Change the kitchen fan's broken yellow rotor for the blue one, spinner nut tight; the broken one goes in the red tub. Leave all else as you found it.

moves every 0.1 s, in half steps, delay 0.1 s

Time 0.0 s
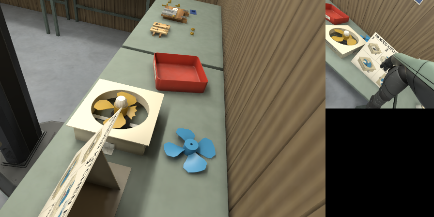C542 R411600321500600500600500496115t519487648i527625649m505626650r484626645e380581395

hold
R500494500
R500480500e500482500
R500464500e500464500
R500452500e500456500
R499450503e501456497
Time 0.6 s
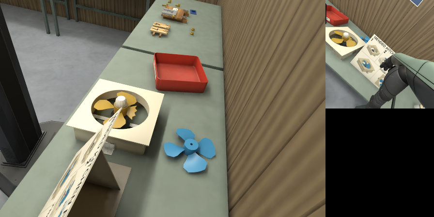C542 R411594321500600500600500496115t519487648i527625649m505626650r484626645e380577394

R500454500e499458498
R500466500e501462502
R500480500e501470504
hold
hold
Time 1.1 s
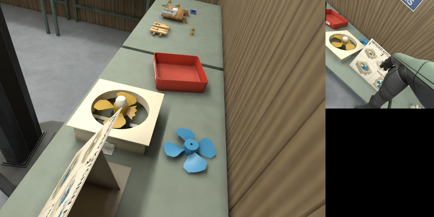C542 R411585321500600500600500496115t519487648i527625649m505626650r484626645e380566394

hold
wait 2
Rm500498500
Ri497500500m500477498r500488501
Ri495500500m501448482r500451492
Ri493500499m502436455r502430465
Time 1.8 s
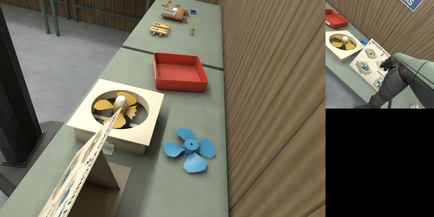C542 R411585321500600500600500496115t519487648i527625649m505619650r484624646e380566394

Rm502453450r503440438
Rm502480464r504472445
hold
Rm500498492r500500491
Ri500501500m500499494
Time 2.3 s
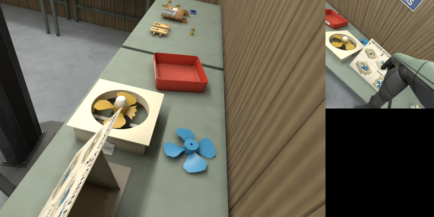C542 R411585321500600500600500496081t520487647i520621650m508553595r487548582e380566394

R504504507502504499500t500503501i500497500m500500496
R514508517501512497500t500507501i500494500
R529514534503524493500t500510501i500491500
R544522553505536490500t500511500i500490500
R553528563505544490500t500510500i500490500
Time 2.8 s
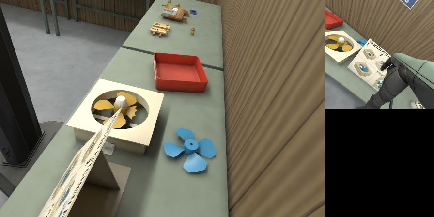C542 R415587325503600501599498486070t520494649i520614650m508553590r487548580e381570400

R558530570507548488500t500510500i500489500
R559530572507550486500t500511500i500489500
R558532570506550487500t500511500i500495500
R558532570506548487500t500510500i500495500
R559532572506548487500t500503500i500494500m500500499r500500499
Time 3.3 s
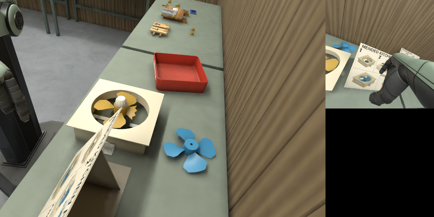C542 R431595344515599503581490443046t520511649i520598650m508553590r487548580e385585429

R559532572506550487500t500513499i501482498m500500497r500500497
R558532570506548487500t500501500i499500500m500499500r500500499
R553530566506544487500m500500501r500500501
R547526558506540487500t500496500
R545524554505538490500i500503500
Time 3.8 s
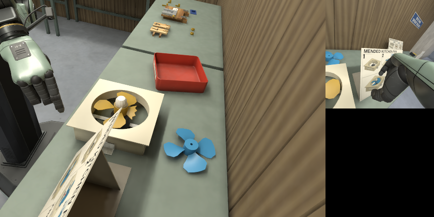C542 R447604363527596499546486412035t520518649i519593650m508552589r487548579e381590459

R543524551505536490500
R540524550505534490500
R540522550505534490500
R542522549505534490500
R542522549506534491500
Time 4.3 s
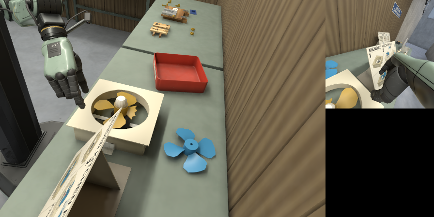C542 R459610378535593493512488401038t520517648i519596650m508553590r487548580e373589468

R542522549506534491500
R546524551506536491500
R547524553505538490500
R549524556505540490500
R552526561508542490500
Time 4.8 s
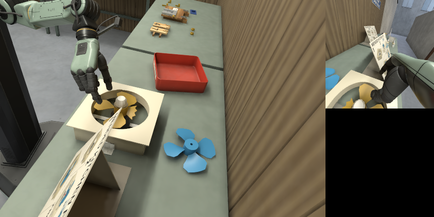C542 R471616392539590483476493403038t520517648i519596650m508553590r487548580e374590463

R549526556508538490500
R535518539507526493500
R519510521505514497500
hold
R500502500
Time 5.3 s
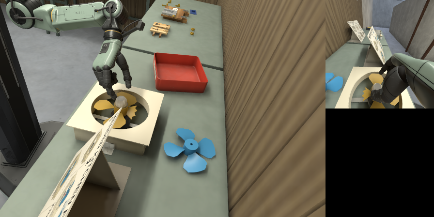C542 R481621404540588475448499414038t520517648i519596650m508553590r487548580e387590459

hold
hold
hold
R502504499506502506500t500502500i500499500
R502508499512504514500t500504500i500495500
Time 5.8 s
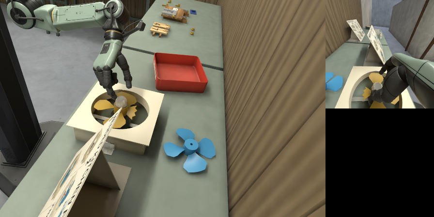C542 R481622404540588476448500414038t520517648i519596650m508553590r487548580e387590459

R505514497516504525500t500508500i501492500m500500499r500500499
R508522497522504533500t500501500i500499500m500500501r500500499
R509524496524506537500t500499500i500499500m500500501
R507526496524506537500t500508499i500490499m500500498r500500498
R505526497519504528500t500500501i500498500m500500499r500500501
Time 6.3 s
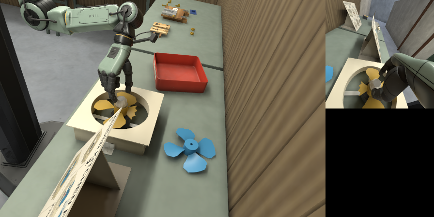C542 R482627404516598490445500417032t520521648i520591650m508552590r487548579e403587456

R503524498513502520500t500502500i500499500r500500501
R502520499507502510500
R500514500t500502500i500498500m500500501
R498508501t500505500i500495500
Rt500508500
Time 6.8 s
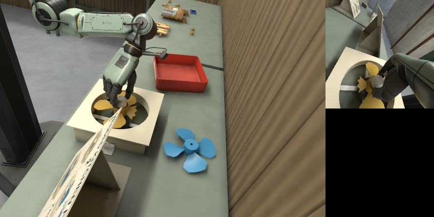C542 R482633404500600500442500418027t520524648i520587650m508552589r487548580e413584452

Rt500504500i500495500
Rt500499500i500499500
Rt501511497i502487497m500500498r500500498
Rt502524493i504475492m500500496r500500496
Rt503533489i505467488
Rm500500496r500500496
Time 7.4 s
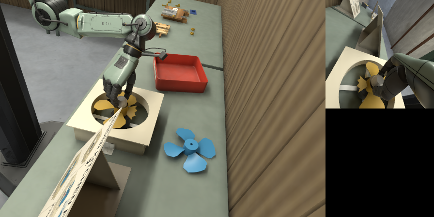C542 R481634404500600500442500418018t520530648i521582650m508552587r487548577e412584453

Rt503532490m500500496r500500497
Rt504532490m500500496r500500497
R500498500m500500496r500501497
hold
Rm500500496r500501497
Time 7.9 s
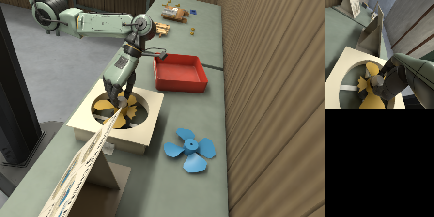C542 R482634404500600500443500418018t519530648i520582649m508552580r487549572e412584453

hold
Ri505469489m500501497r500501497
R500496500
hold
Rt504531490m500501499r499501499
hold
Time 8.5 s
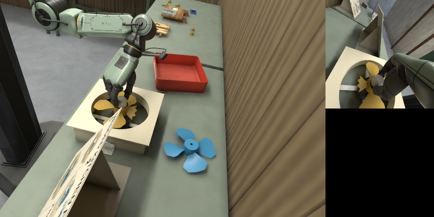C542 R482634404500600500443500418019t519530648i520582649m508554576r486551568e412584453

hold
R500496500500486500500
R501496502500472500500
R501498502500458500500
R502498499500444500500t502529491i505471491
R500498500500432500500t500527491i505473491
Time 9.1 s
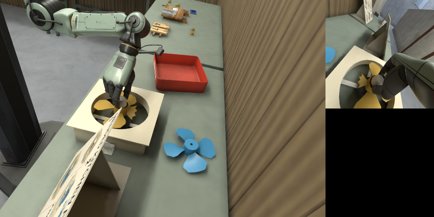C542 R482633404499600500465500406018t524531648i520582649m508554576r486551567e407586454

R500498500501424497500t496525492i504474492
R501498502501422497500t495523493i504476493
R501498502499428498500t495522493
R500498500499434498500t497522494i504477493
R498498501501436497500t499521494
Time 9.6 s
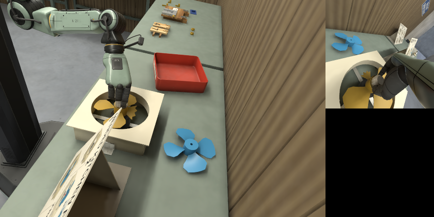C542 R482633404499600500533500406019t521531648i520582650m508554576r486551567e389589458

R498498501502440499500
R497498499502442499500i503478494
R497498499502444499500t501522494
R498498501500446500500
R498498501500446500500
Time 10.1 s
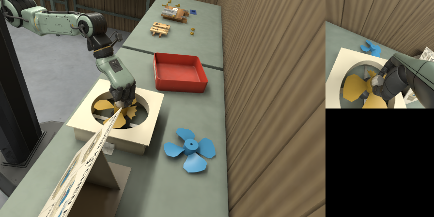C542 R482633404500600500579500438019t520530648i520582650m508554576r486551567e381590460

R497498499502444499500
R497498499502444499500
R499498498500444500500t500521494i503479494
R500498500501440502500
R500498500501436502500
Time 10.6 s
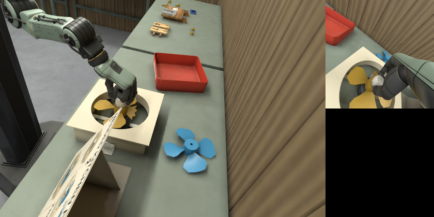C542 R482633404501600499599499487019t520530648i520582650m508554576r486551567e384590458

R499498498501434502500
R499498498501430502500
R500498500501422502500
R500498500502416503500
R502498499502410503500
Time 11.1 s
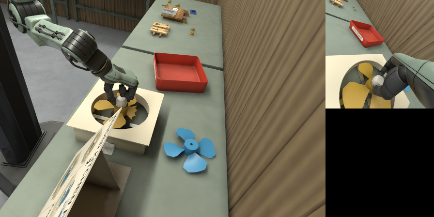C542 R482633404501600499585500553019t520530648i520581650m508554576r486551567e395588446

R502498499502408503500
R502498499502428503500t500512497i502488497
R500498500501470502500t499501500i500499500
R500498500501506502500t499500500i500501500
R500498500499522503500t499500500
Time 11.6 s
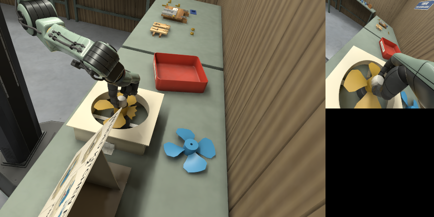C542 R482633404501600500543499590021t521529649i520582650m508554576r486551567e410581433

R498500501499538503500t499500500i500501500
R498500501501566502500t500499500
R499502503501584502500t500496500i500504500
R498500504500586500500t500495500i500505500m500499506r500498505
R497500502499584498500i499504500m500498509r500499506
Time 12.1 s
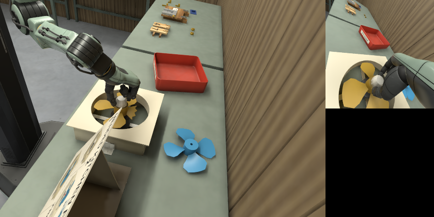C542 R482633404499600500585500553026t520526649i520586650m508554576r486551568e400586441

R498502501499576498500t500499500m500499510r500500508
R501502502500570500500m500500507r501499507
R500502500500566500500m500500503
R498502501497562499500m500500503r501498503
R497500502498560501500r500499502
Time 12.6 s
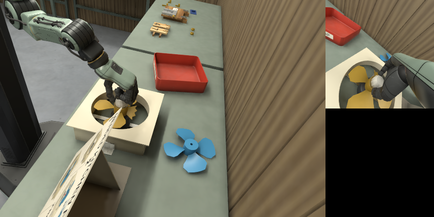C542 R482633404500600501599500487028t520524649i519589650m508552587r487549578e386589455

R499500503500558500500
R501502502498556501500
R500502500498556501500
R500502500498556501500
R498502501498554501500
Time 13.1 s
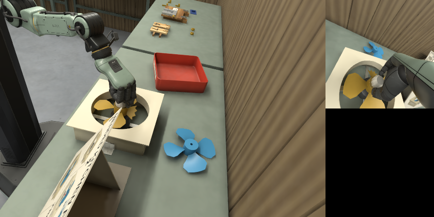C542 R482633404500600501577500437028t520524649i519589650m508552589r487548580e381590460

R498500501500556500500
R501500502500560500500
R503500501498562501500
R500502500499564503500
R500500500501570502500
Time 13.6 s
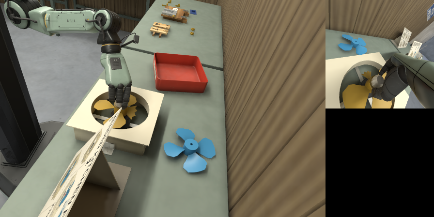C542 R482633404501600500531500405028t520524649i519589650m508552589r487548580e386590459

R500500500501576502500
R500500500501580502500
R503500501501584502500
R503500501502584503500t499502500i500498500
R501500502502550503500t500505500i501495500
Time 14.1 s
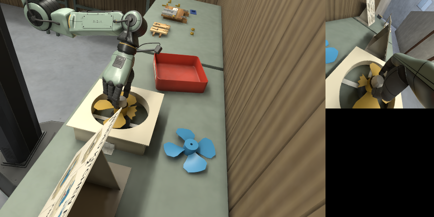C542 R482633404502600499457500410028t520524649i519589650m508552589r487548580e405587455

R500500500502506503500
R496500501501484502500t500505500i501495500
R497498502500474500500t499504500i500495500
R500500500500450500500t499500500i500498500
R502502499500426500500t500510498i501489498m500500499r500500499
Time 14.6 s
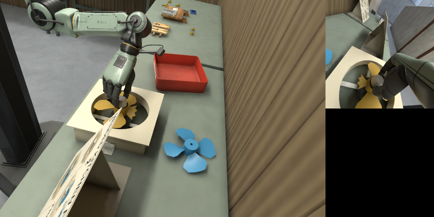C542 R482633404500600500459500409020t520529649i520584650m508552589r487548580e408586454

R500500500500420500500t502522493i504477493m500500496r500500496
R498498501500422500500t503530490i505470490
R498500501499424498500t502527492i504473491m500500496r500500496
R498498501501430497500t502529492i504471491m500500496r500500497
R498498501501436497500m500500496r500500497
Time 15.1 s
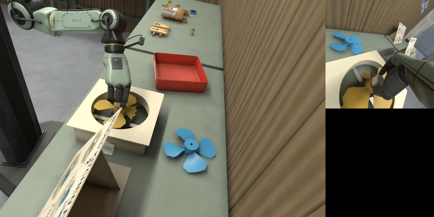C542 R482633404499600500531500405018t520531648i520583650m508552584r487548575e389589458

R500498500501440497500t502527492i504473492m500500496r500501497
R500498500499442498500t502525492i504474492m500500496r500501497
R500498500499442498500t502522493i504477493m500500496r500501497
R500498500502444499500t501520494i503478494r500501497
R500498500502446499500t501520495i503479494m500501498
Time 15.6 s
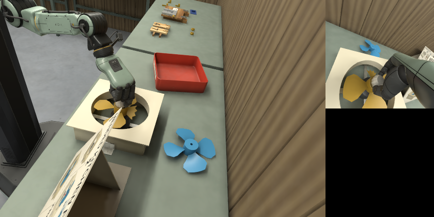C542 R482633404500600500578500437018t520531648i520583650m508553578r487549570e381590460

R500498500502446499500r500501498
R500498500500444500500m500501499r500502498
R500498500500442500500
R500498500500442500500
R500498500500438500500
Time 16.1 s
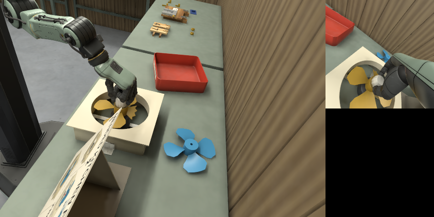C542 R482633404500600500599500486019t519530649i520582650m508554576r487552567e384590457

R500500500502432499500
R500500500502428499500
R500500500501424502500
R500500500501418502500
R500500500501412502500
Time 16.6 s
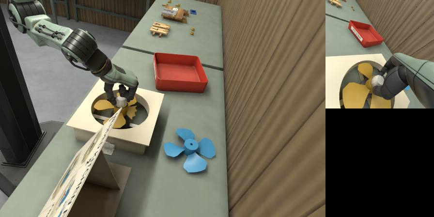C542 R482633404501600500585500552019t519530649i520582650m508554576r487552567e396588445

R500500500501408502500t503521494
R501498502501422502500
R501498502501458502500
Rt502523494i503478494
Rt501525493i504477493
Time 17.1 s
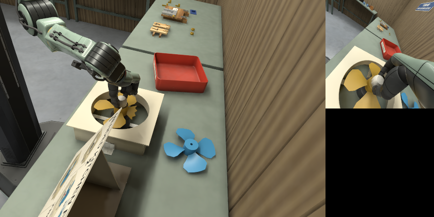C542 R482633404501600500539499592019t521530648i520582650m508554576r487552567e411581432

Ri504476493
Rt501515497i502486497
R501500502500508500500t501503500i500498500
R499500503498516501500t501500500i500501500
R499500503498522501500t501500500
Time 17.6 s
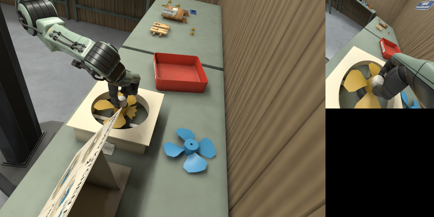C542 R482633404501600500543500590021t520528649i520583650m508554576r487552567e411581432

R499502503500536500500t501500500i500501500
R500500500500564500500t501500500
R498500501500584500500t501497500i500504500
R498500504500586500500t500496500i499505500m500499505r500498505
R499500503499582498500m500500507r500498506
